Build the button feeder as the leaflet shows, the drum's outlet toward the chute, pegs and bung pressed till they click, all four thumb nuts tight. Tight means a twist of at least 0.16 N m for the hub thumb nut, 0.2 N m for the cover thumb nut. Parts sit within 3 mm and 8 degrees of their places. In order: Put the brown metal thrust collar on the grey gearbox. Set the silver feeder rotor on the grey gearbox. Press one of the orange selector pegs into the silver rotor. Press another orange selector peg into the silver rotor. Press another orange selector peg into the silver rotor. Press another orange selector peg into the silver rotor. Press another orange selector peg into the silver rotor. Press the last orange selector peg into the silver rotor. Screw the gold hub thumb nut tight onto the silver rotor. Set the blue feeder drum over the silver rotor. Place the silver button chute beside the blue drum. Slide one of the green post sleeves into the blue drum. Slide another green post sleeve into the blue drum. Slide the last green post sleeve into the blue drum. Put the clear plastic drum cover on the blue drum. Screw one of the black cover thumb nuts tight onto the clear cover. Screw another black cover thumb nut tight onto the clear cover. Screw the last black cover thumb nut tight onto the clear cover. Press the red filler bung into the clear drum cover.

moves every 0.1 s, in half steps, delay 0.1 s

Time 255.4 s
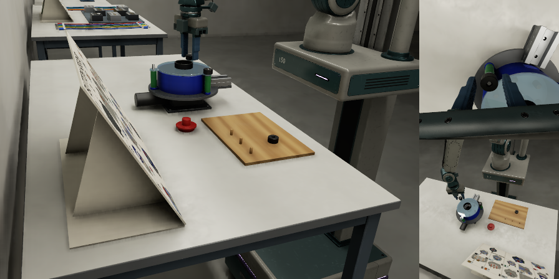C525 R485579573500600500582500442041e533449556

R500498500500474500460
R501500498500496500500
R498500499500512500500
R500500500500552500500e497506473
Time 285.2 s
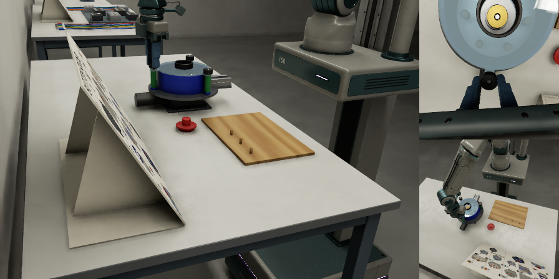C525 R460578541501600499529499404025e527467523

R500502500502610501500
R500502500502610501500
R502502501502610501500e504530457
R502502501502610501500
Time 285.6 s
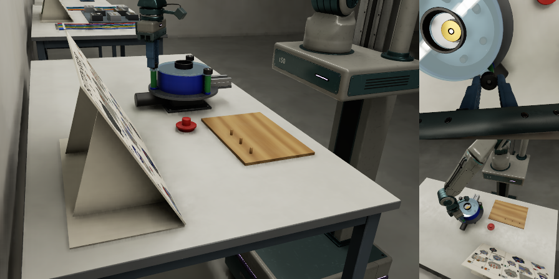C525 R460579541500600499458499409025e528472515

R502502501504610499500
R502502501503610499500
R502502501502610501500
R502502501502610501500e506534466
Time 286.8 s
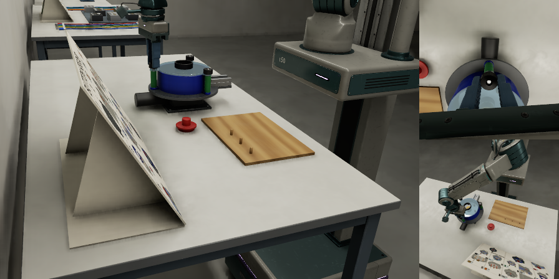C525 R460579541501600500454501589025e531488500

hold
R498502499500496500516
R498502499500488500500
R498502499500454500500
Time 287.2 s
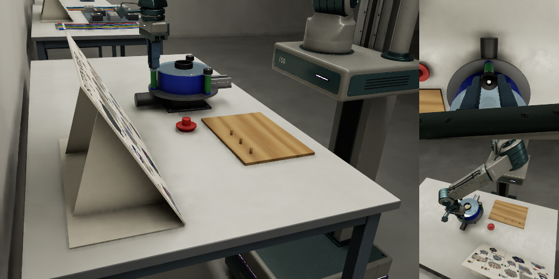C525 R460579541501600499453501588040e530488500

R499498502500418500500e500480511
R499498502500400500500
R500500500500396500500
R498500499498396499500e497474520
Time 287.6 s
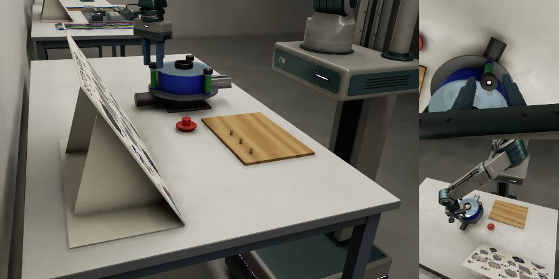C525 R460579541501600500411501545041e530483504

R499500502498398499500
R500500500501398498500
R500498500501398498500
R500500500498398499500e497476527
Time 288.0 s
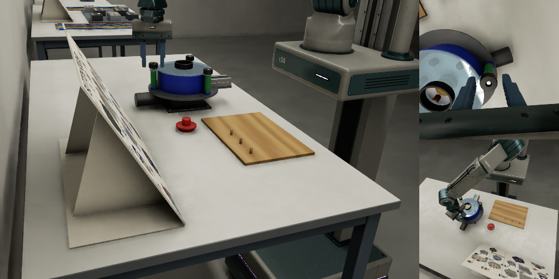C525 R460579541501600500405501469041e529477509

R500500500498396499500
R500500500500396500500
R500498500500398500500
R501500503499398497500e496478530
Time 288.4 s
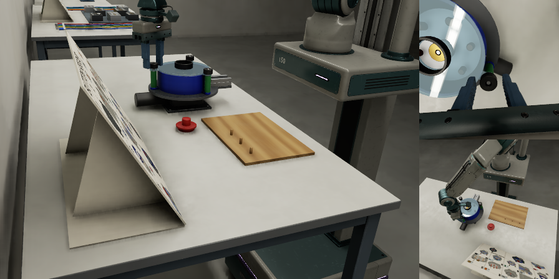C525 R460579541500600500454500411041e528471516

R499500502499398497500
R500500500500398500500
R501500498500398500500
R502500501499396497500e495484532
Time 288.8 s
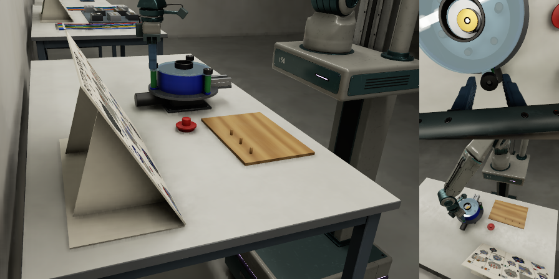C525 R460579541500600500529500404041e527467523

R500500500499396497500
R500500500498398499500
R500500500498398499500
R500500500500398500500e495488532
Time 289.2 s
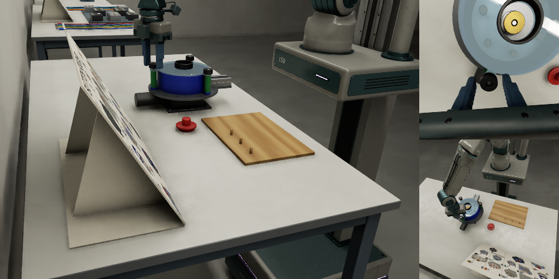C525 R460579541501600500588499453041e526463532

R498500499500398500500
R500500500498398499500
R499500502498404499500
R500500500500438500500
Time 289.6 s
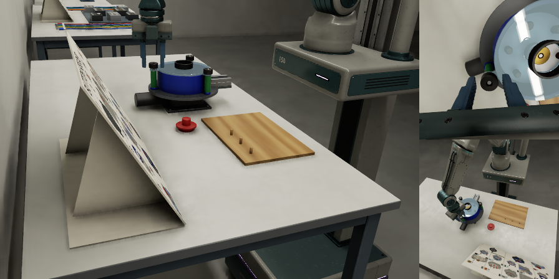C525 R460579541501600500596499528041e524461540

R501500498500476500460
R503500499500498500500e502500494
R499500502500512500500e501502490
R500500500500550500500
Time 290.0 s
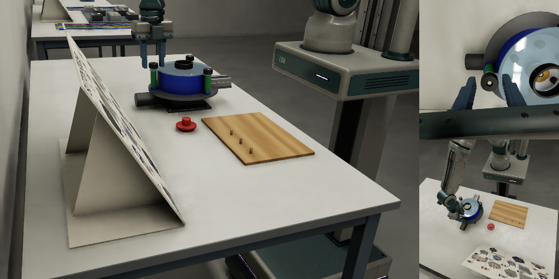C525 R460579541501600500590499544041e524461540

R500500500500588500500
R500500500502606501500
R500500500502610501500e508514454
R500498500502610501500
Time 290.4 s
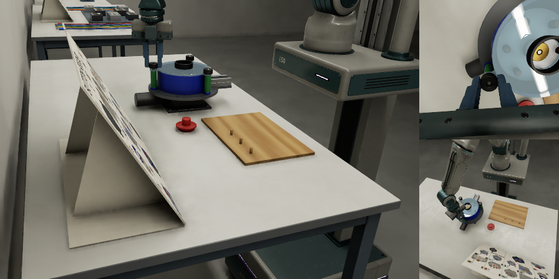C525 R460579541501600500598499481026e526463532

R500498500502610501500
R500498500501610503500
R500498500501610503500e507520456
R500498500502610501500
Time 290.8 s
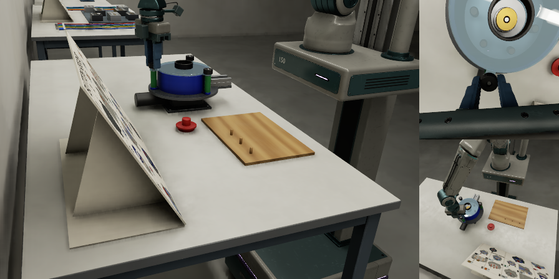C525 R460579541501600499551499414026e527467524

R500498500504610501500
R499498502504610501500
R499498502502608501500
R500498500502608501500e508528460
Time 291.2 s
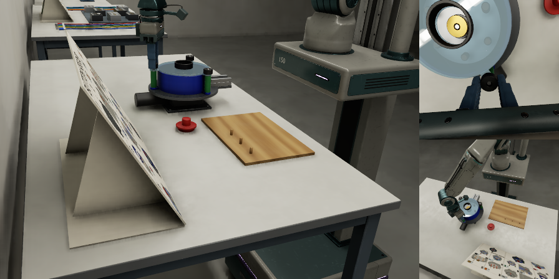C525 R460579541501600499471500404026e528471516

R500498500502610501500
R500498500504610501500
R500498500504610501500e506530464
R500498500502610501500
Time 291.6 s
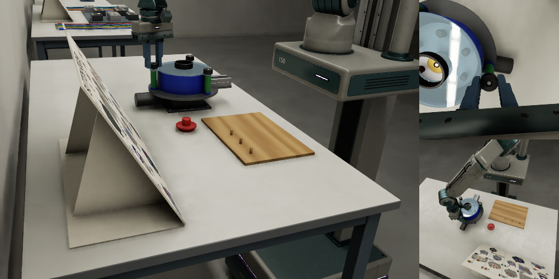C525 R460579541501600500410500456026e529478508

R500498500502610501500
R500498500502610501500e506532470
R500496500502610501500
R500496500501610503500
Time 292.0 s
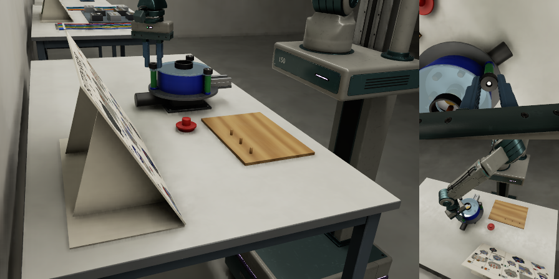C525 R460580541501600500407501537026e530484503

R498496499501610503500e504530476
R498496499502610501500
R498496499502610501500
R498496499503610503500e505530480
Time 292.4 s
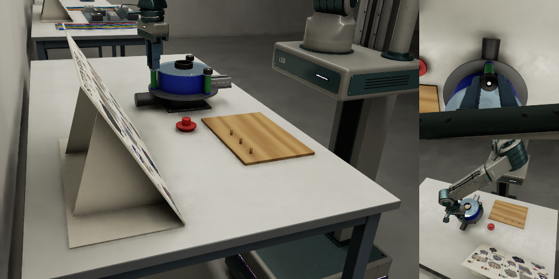C525 R460580541502600499465501594026e530490499

R498496499503602503500
R498496499501564503500
hold
R498496499502504501500
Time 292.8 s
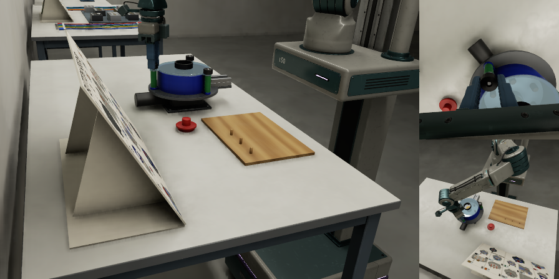C525 R460580541501600499523500597026e531494497

hold
hold
R500500500500500500500
hold
hold
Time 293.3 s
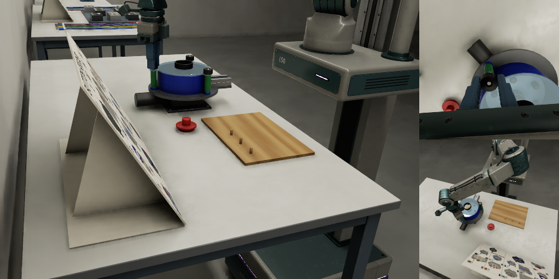C525 R460580541501600500525500597026e531494497

hold
R500500500500500500500
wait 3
R500500500500498500515
R500498500500496500500
R498498499500486500500
R499498502500450500500
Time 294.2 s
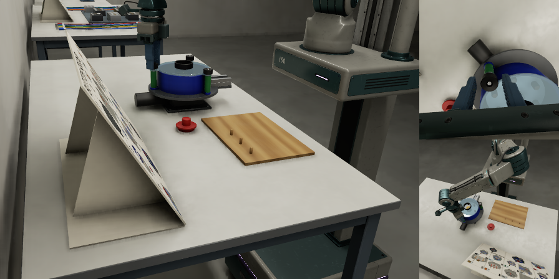C525 R460579541501600500522500597041e531494497

R501500503500412500500e501480509
R502500501500394500500
R501500498501392498500
R500500500501390498500e498472518
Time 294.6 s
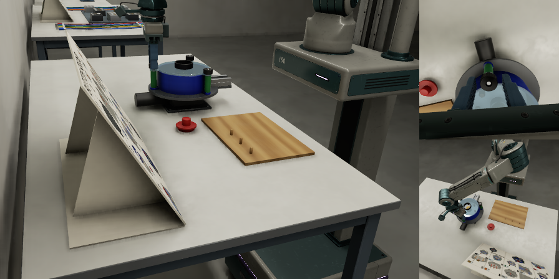C525 R460579541500600500459500591041e531488500

R499500502499390497500
R501500503499392497500e497472522
R500498500498392499500
R500500500498392499500e498472523
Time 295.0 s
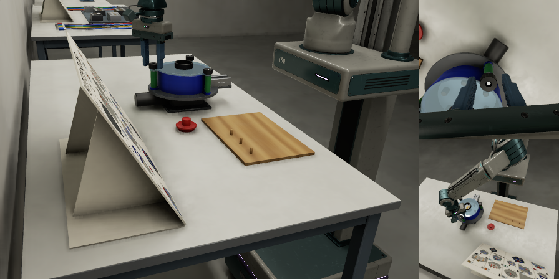C525 R460579541501600500405501532041e530482505

R500500500498392499500
R500500500501390498500
R499500502501390498500e496474528
R500500500498392499500
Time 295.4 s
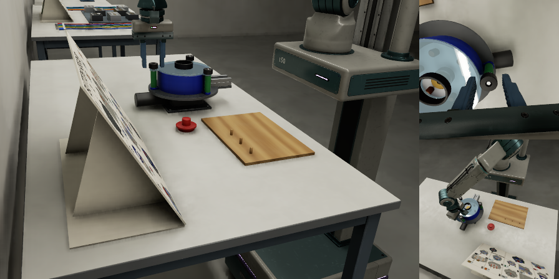C525 R460579541501600500413501452041e529476511

R500500500498392499500e496474530
R502498501499392497500
R502500501501392498500
R500500500498392499500
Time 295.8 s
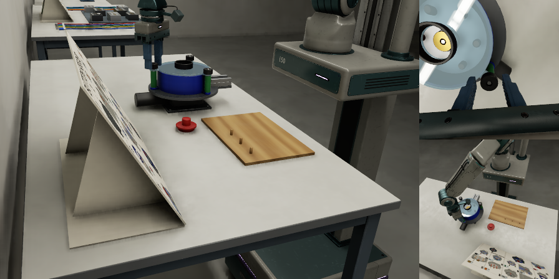C525 R460579541501600500476500403041e528470518

R500500500498390499500e494480534
R500500500500390500500
R500500500500392500500
R500498500499392497500
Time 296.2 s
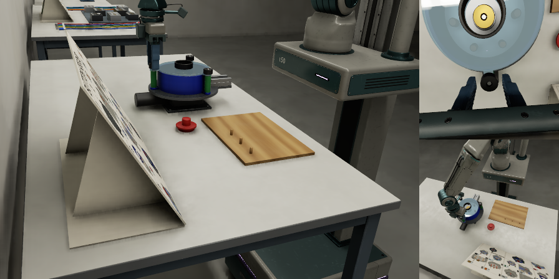C525 R460579541500600500555500416041e527465526

R499500502499392497500e494486536
R500500500498392499500
R501500498500398500500
R500498500500434500500
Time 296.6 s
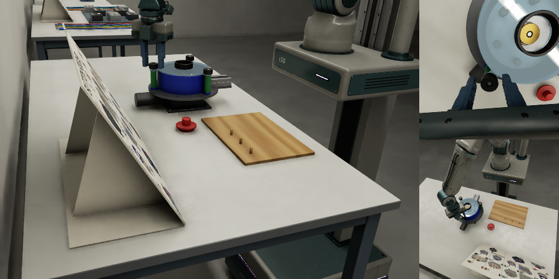C525 R460579541501600500600499492041e525462535

R500500500500476500460
hold
R500500500500510500500
R500500500500550500500
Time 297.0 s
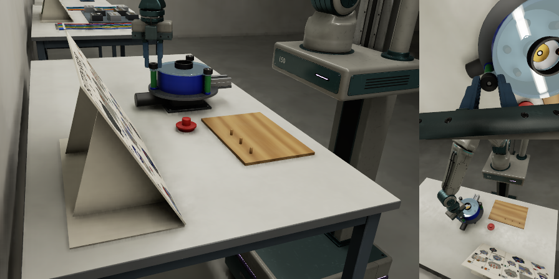C525 R460579541501600500600499502025e525462536

R500500500500590500500e506512464
R500500500501608503500
R500500500501610503500
R500500500502610501500
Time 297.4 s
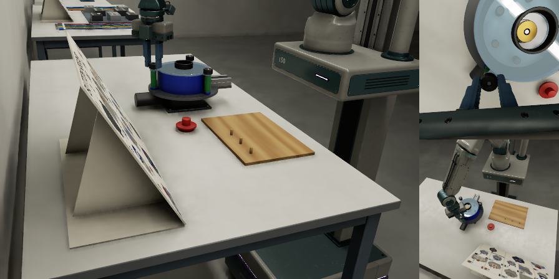C525 R460579541501600500580500440025e526465528

R500500500502610501500e506520458
R500500500501610503500
R500500500501610503500
R499498502502610501500e506526458
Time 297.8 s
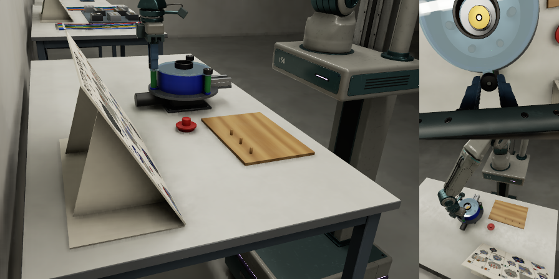C525 R460579541501600499510499400025e527469520

R499498502502610501500
R499498502504610501500
R500498500504608501500
R500498500504608501500e507532462
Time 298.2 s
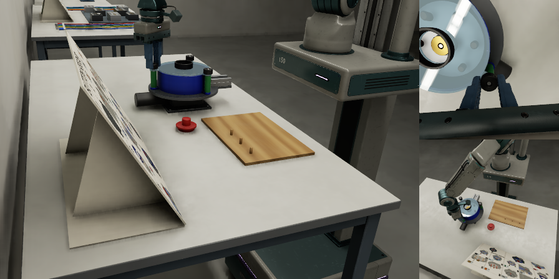C525 R460580541501600499433500426025e529475512

R500498500502610501500
R500498500502610501500
R500498500502610501500e505532468
R500498500502610501500
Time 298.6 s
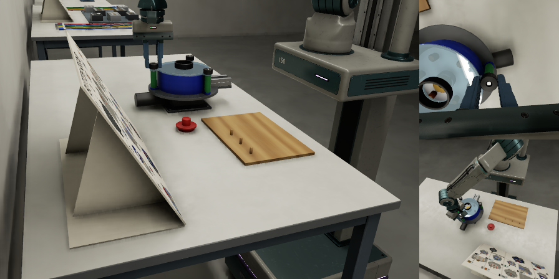C525 R460580541501600499400501499025e530481505

R500498500502610501500
R500498500502610501500e504532476
R500498500502610501500
R500498500502610501500
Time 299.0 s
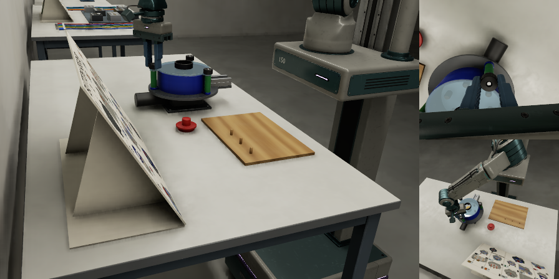C525 R460580541501600499432501573025e530488500

R500498500501610503500e503530478
R498498499503610503500
R498498499504602501500
R498498499502564501500
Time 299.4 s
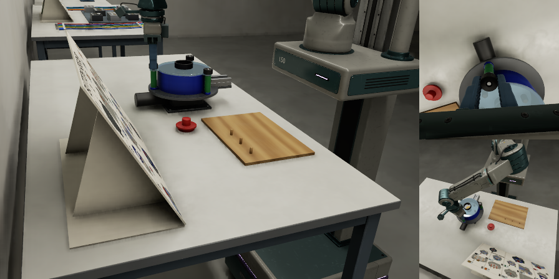C525 R460580541501600499508501600025e530494497

hold
hold
R498498499502500501500
hold
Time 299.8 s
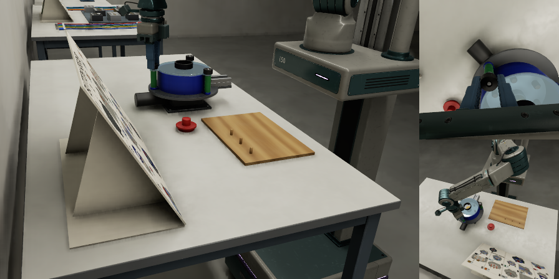C525 R460580541501600499526500596025e530494497

hold
R500500500500500500500
hold
hold
hold
R500500500500500500500
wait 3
R500500500500500500516
R500498500502496501500
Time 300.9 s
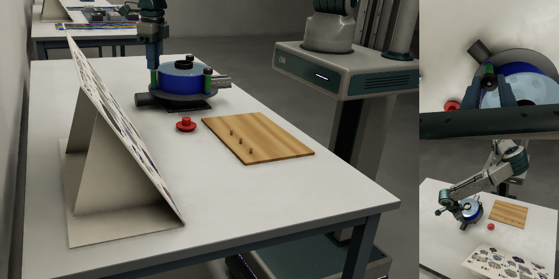C525 R460580541501600499527501596025e530494497

R500498500502486501500
R500498500500450500500
R499500502500412500500e498480512
R499498502500394500500
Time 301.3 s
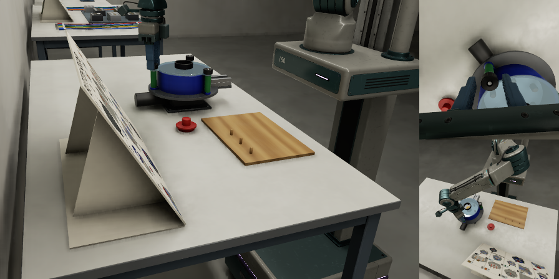C525 R460580541501600500501500600041e531491498

R500500500499390497500e499474516
R500500500499390497500
R500500500500390500500
R500498500498390499500e498474518
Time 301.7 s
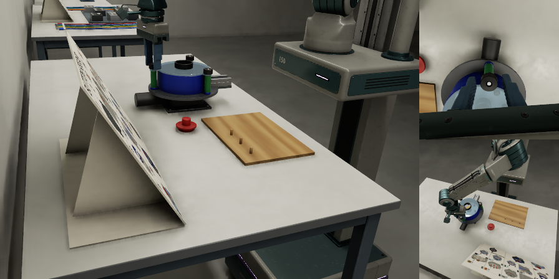C525 R460580541501600500427501568041e530485502

R502500501499392497500
R500502500501392498500
R500498500498390499500
R502498501498390499500e496470528
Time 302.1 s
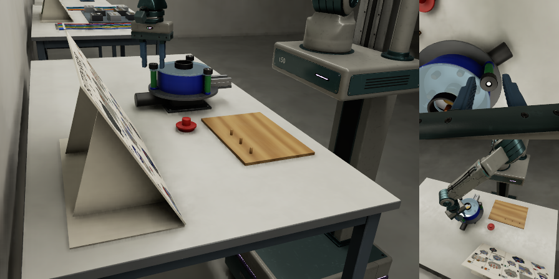C525 R460580541501600500400501493041e529478508

R499500502500390500500
R500502500501390498500
R500500500499392497500e495476532
R500498500499392497500
